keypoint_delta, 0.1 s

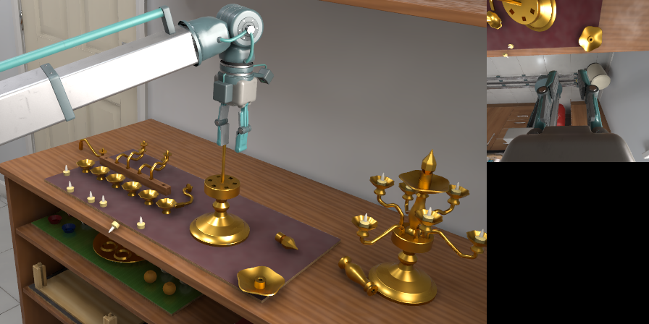R 4 407 1009, 0 100 -1, 78 -1 -63, 34. Base. Camera 721, 3 41 91, 100 -7 0

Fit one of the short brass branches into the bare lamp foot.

R466527564501500501501500501 B500500500
